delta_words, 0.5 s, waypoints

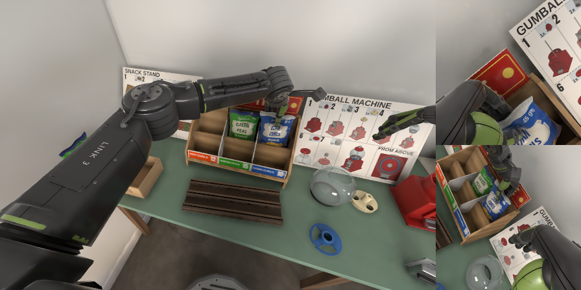R 372 245 218, -2 100 0, -31 0 95, 96, tips 15 -12 123, 21 106 124, 4 106 125, -13 107 122, -28 104 102. L 216 372 494, 10 99 4, -39 8 -92, 5, tips 17 -34 126, 21 -55 125, 4 -54 125, -12 -58 121, -27 -62 110. Base. Head 9 45. Camera 582, 0 71 70, 100 0 0

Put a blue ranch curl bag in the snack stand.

R right 1 L right 7 down 20 near 9 tipaway 3 cw 1 tipleft 4 close 5t500495499i500503499m500502499r500500500 B500500500
